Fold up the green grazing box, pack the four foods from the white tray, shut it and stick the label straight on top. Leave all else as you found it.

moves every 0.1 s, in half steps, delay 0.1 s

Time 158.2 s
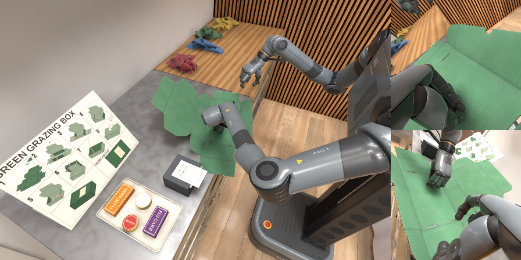C549 R566656464492600496412491453025t543529612i528596616m506545594r487539577e666642449 L529683410500600501463501407000t514461621i524452624m506450624r487448621e547613307

Rt496554468m500577486r491594497
Rt486531481i501508492m500533482
Rt490510495i500503497m500507494
Rt497497506i499495505m500481511r501495504 Lt500501500
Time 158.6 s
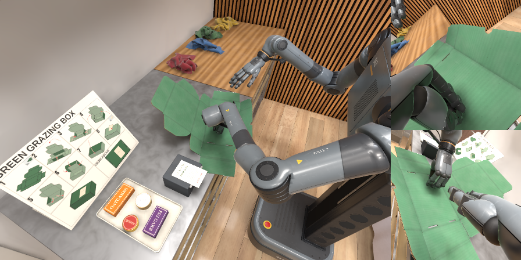C549 R566656464492600496412491453027t565599577i533639600m506646608r479638603e666642449 L529683410499600501463501407000t514461621i524452624m506450624r487448621e547613307

Rt493489513i498482515m500426514r505447521
Rt485483516i497477518m500398478r509404498 Lm500500501
Rt476482513i498482512m500420444r507409457
Rt482487507i499490506r503448443
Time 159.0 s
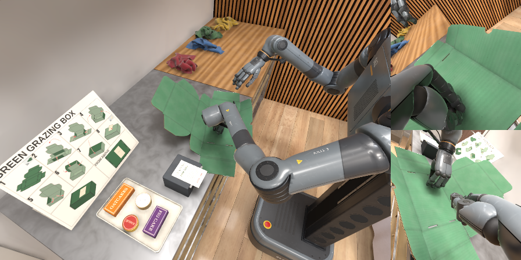C549 R566656464492600496412491453000t551588590i531622615m506556608r486566614e666642449 L529683410499600501463501407000t514462621i524452624m506450624r487448621e547613307

Rt490493502i499491504
Rt497496500m500501493
Rt498498500m500500497r500501494
R485508507502508498500t498499500r500501496 Lt501499500
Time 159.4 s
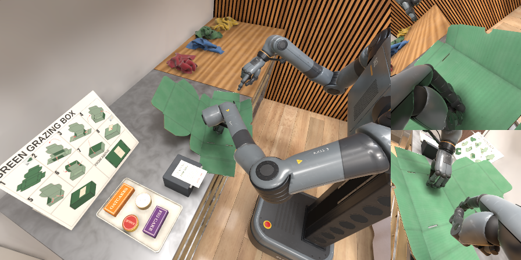C549 R566656464492600496412491453000t537578594i530612620m506540566r487536564e666642449 L529683410499600501463501407000t514462621i524453624m506450624r487448621e547613307

R461518519507520493500
R444524527510530490500
R436524530510534490500
R436524528511534492500
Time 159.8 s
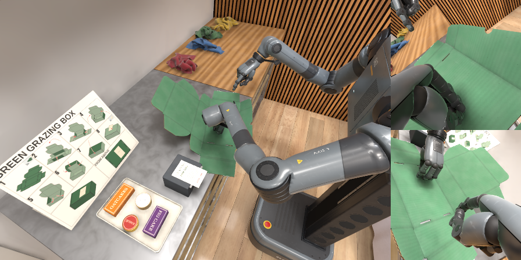C549 R560659468496600501407497464000t535577594i530610620m506540564r487537560e661642450 L529683410499600501463501407000t514462621i524452624m506450624r487448621e547613307

R438526528513532492500
R438526530512534490500
R438526530512534490500
R436528528513534492500
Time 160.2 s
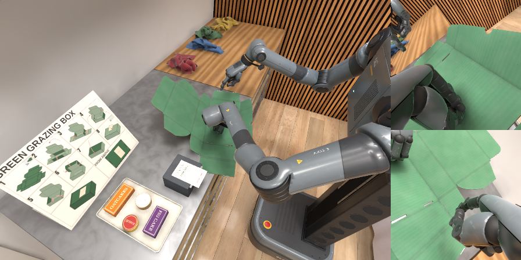C549 R545665475507599509401507492000t535577594i530610620m506540564r487537560e645640451 L529683410499600501463501407000t514462621i524452624m506450624r487448621e547613307

R436532528513534492500
R449546524509528492500
R470574516507518495500
R489582506
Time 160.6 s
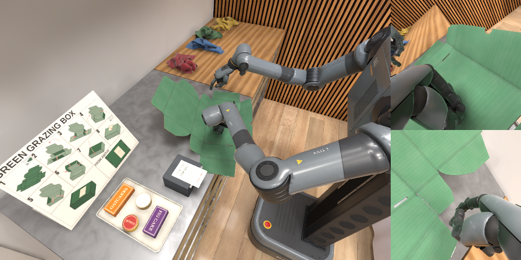C549 R535671480515598513402513513000t535577594i530610620m506540564r487537560e635637450 L529683410499600501463501407000t514462621i524452624m506450624r487448621e547613307

R500570502502502500500
R510544500
R518520497
R533514494500504498500i500498501 L505516495
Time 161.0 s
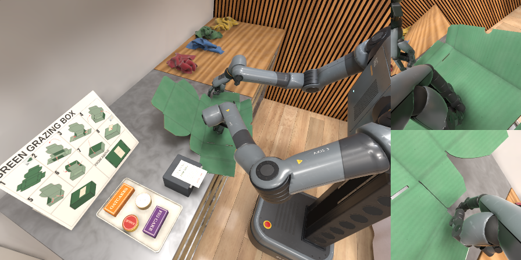C549 R534684481516598515402513516000t535577594i530612620m506540564r487537560e635638447 L529683410499600501463501407000t514462621i524452624m506450624r487448621e547613307

R545512492499510496500i500496502 L507516495
R557510491499516496500 L511516492
R563510488499518496500i499494503 L513516492
R565510486499520496500 L511516492
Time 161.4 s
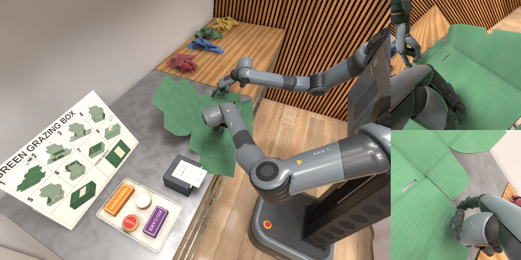C549 R544685479515598513404512524000t535577594i530617618m506540564r487537560e647644444 L531683409500600501463501407000t514462621i524452624m506450624r487448621e547613306

R562510484499522494500i499492503 L509516494
R556508486499520494500i499491504 L507516495
R548508487499518494500i499490504 L507516495
R537510489499514494500i499489504 L505516495
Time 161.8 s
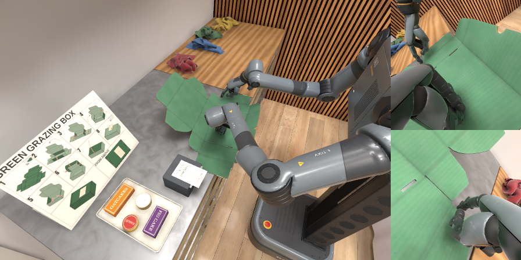C549 R555685476517598511408511537000t535577594i530616618m506540564r487537560e654647440 L532683409500600501463501407000t514462621i524452624m506450624r487448621e547613305

R525510493499508494500i499487504 L503516495i500496501
R515490495
R506454497497498494500i499487504 Lt501498500
R502434489496490501500i499491503 L499506496
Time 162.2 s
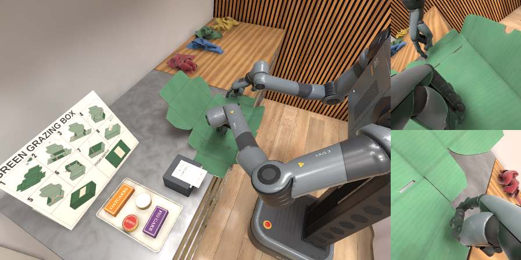C549 R560683474518598510410512543000t535577594i529609621m506540564r487537560e658648437 L533683408500600501463501407000t514462621i524452623m506451624r487448621e547613305

R509442470496478509500i500503499 L499488496m500499501
R520462456495470515500i501508498 L488470492t502487496i500503499m500503499
R525474451493466518500 L471454487500498500500t504477490i499513494m500507496
R527478450493466518500 L469460485t505472487i499517492m500509495
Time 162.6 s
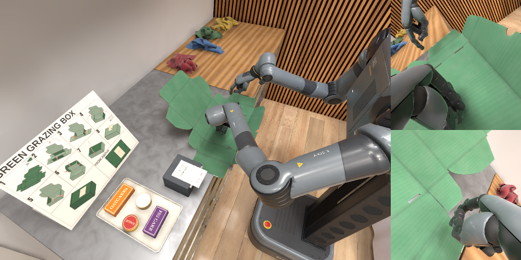C549 R562672468511599509405508529000t535577594i529605622m506540564r487537560e663648438 L532681408500600500463500407000t515460621i524449625m506450625r487448621e547612304

R525480451493466518500i500502499 L482482491500498500500
R523482451493466516500 L494496499
R522482453493466516500 Li499516492
R524480453491466518500 Lt504483492i499512494m500507496
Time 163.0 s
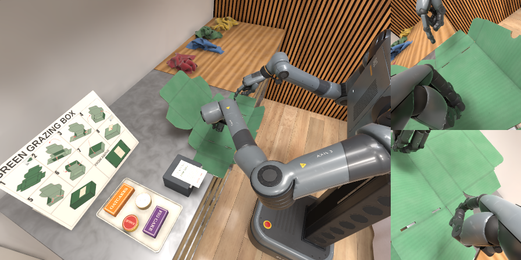C549 R568667456494600505400494501000t535577594i530610620m506540564r487537560e678647435 L528675406500600500464500407000t514454620i524450624m506449625r487448621e546609302

R525480451491466518500e547490491 Lt503490496i499507497m500505497
R525482451493466518500e543490492 Lt502498499i500502499m500502498
R523482451493466518500e540488497 Lt501504501i500499501m500501500
R522482453493466518500e537486501 Lt501504501m500501500
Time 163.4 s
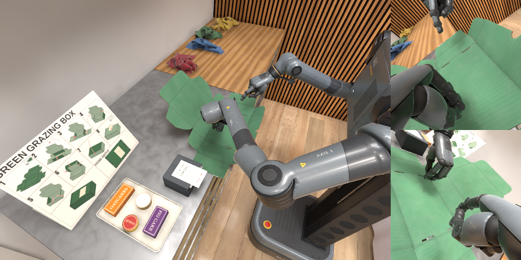C549 R572663446483598497404482480000t535577594i530610620m506540564r487537560e685645434 L528675406500600500464500407000t515456621i524449624m506448625r487448621e546609302

R522482453493466518500e533484502 Lm500501500
R517486462492472514500 Lt500501500
R509494482
hold
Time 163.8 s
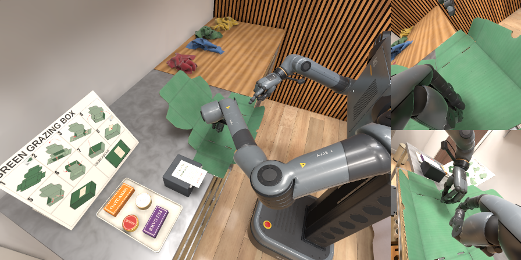C549 R576659436472595487414470459000t535577594i530610620m506540564r487537560e692642434 L528675406500600500464500407000t515459621i524448625m506449625r487448621e546609302

R500500500 Li500501499
Lm500501499
Rt500498503 Lt500499500
Rt499484515i500499501m500501502 Li500501500
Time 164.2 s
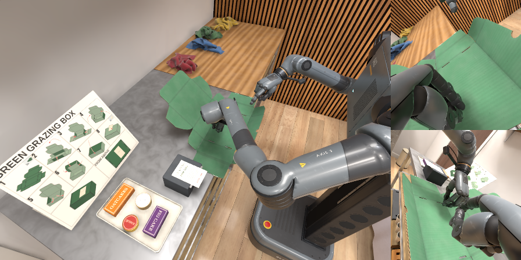C549 R577659436472595486415469458000t535577594i530610620m506540564r487537560e693642435 L528675406500600500464500407000t515459621i524448625m506449625r487448621e546609302

Rt493453530i500497502m500501505r500501502
Rt488427527i500496503m500503508r500502504
Rt485428513i499496502m500502507r500501504 Li500502499
Rt487451500i500497502m500502505r500501504 Lm500502499
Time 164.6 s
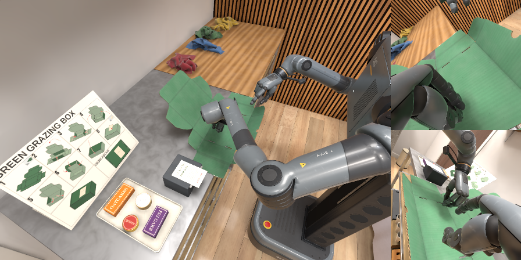C549 R577659436472595486415469458035t527523626i529608623m506542571r487539562e693642435 L528675406500600500464500407000t515459621i524448625m506449625r487448621e546609302

R500500500t492476496m500501503r500501504
Rt496491497m500501502
Rt499496499
Lt500499501i500502500
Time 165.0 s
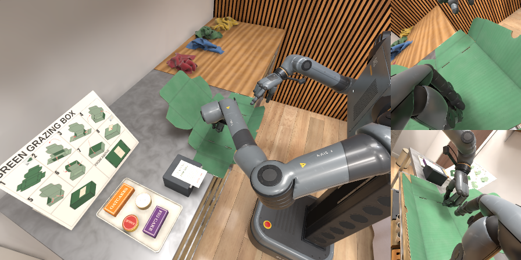C549 R577659436472595486415469458069t517489622i529605624m506543574r487540566e693642435 L528675406500600500464500407000t515459621i524448625m506449625r487448621e546609302

hold
Lt500500501i500501500m500500499r500499500
Lt499514503i501490502m500488503r499485504
Lt499538503i503466503m500467504r497462504
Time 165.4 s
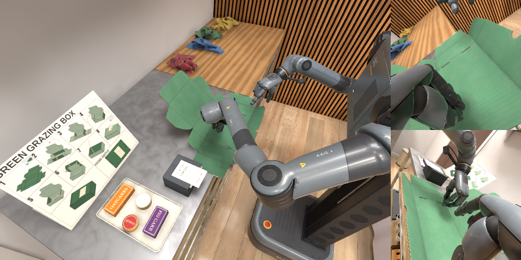C549 R577659436472595486415469458071t517487622i529605624m506544575r487540567e693642435 L528675406500600500464500407000t515459623i524448625m506449625r487448621e546609302

Lt500543501i505452500m500448500r496457501
Lt502535498r496461496
Lt502524495
Li501488497m500491498r499489497
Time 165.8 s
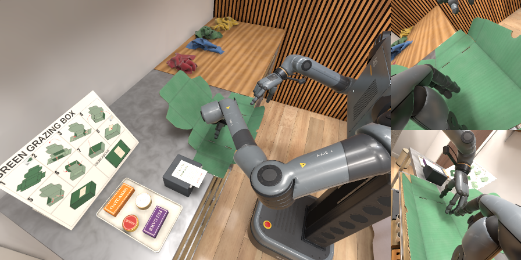C549 R577659436472595486415469458071t517487622i529605624m506544575r487540567e693642435 L528675406500600500464500407080t515500625i528406627m506402627r483404624e546609302

hold
Lt501503499
hold
hold
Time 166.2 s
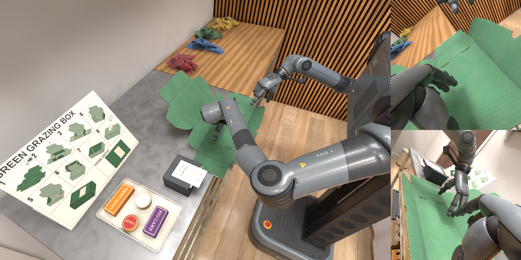C549 R577659436472595486415469458071t517487622i529605624m506544575r487540567e693642435 L528675406500600500464500407096t517513621i529394623m506393625r482393621e546609302

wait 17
Rt500509502i500494501 Lt500492502i499506501m500502499r500503500
Rt500514502i499488501 Li499507501m500505499r500505500
Rt500517498i499485499 Lr500505500
Rt500513494i499487495 Lm500505501r500505500
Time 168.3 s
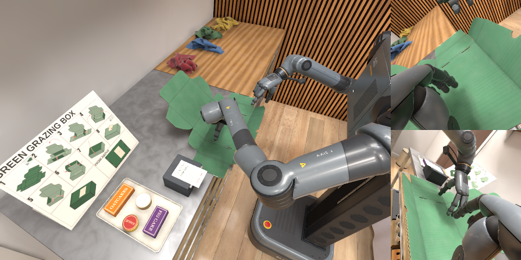C549 R577659436472595486415469458051t517500624i528593625m506544575r487540567e693642435 L528675406500600500464500407091t517506623i528401624m506397624r482398621e546609302

Rt500511488i499488488 Lm500504500r500503500
Rt500511489i499490490
Rt500509499i499491499m500500498r500501498 Lm500501500
Rt500501497i500499497m500501500r500501500
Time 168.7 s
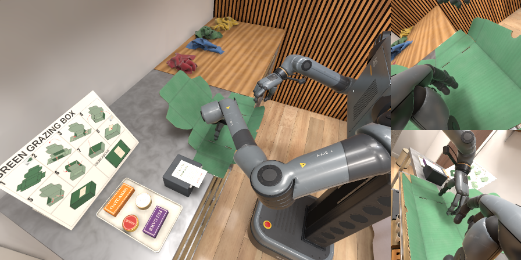C549 R577659436472595486415469458030t517515612i527579615m506544575r487540567e693642435 L528675406500600500464500407088t517505623i528401624m506401624r483401621e546609302

Rt500501500i500499499m500500499
Rt500509497i499491495m500500498r500500498
Rt500500496i500500496m500500501r500499500
Rt500502499i500498499m500499500r500500499
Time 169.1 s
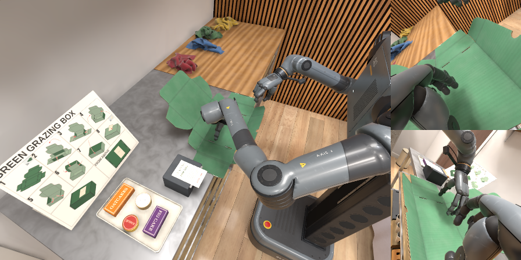C549 R577659436472595486415469458023t517519612i526573612m506544573r487541565e693642435 L528675406500600500464500407088t517505623i528401624m506401625r483401621e546609302

Rt500496497i501504498m500500502r500500502
Rt500497498i500503498r500500501
Ri500503498
hold
